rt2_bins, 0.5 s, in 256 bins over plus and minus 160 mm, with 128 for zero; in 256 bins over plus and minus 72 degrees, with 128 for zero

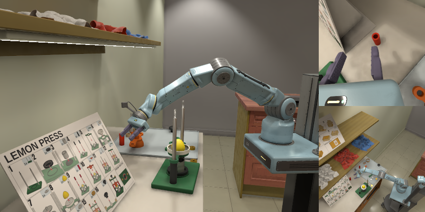R 817 157 144, 66 50 -56, 59 -81 -3, 57. Base. Camera 733 1178 495, -6 -97 -22, -100 6 1

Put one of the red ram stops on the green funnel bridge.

0 165 115 90 130 121 138 55 128 128 128
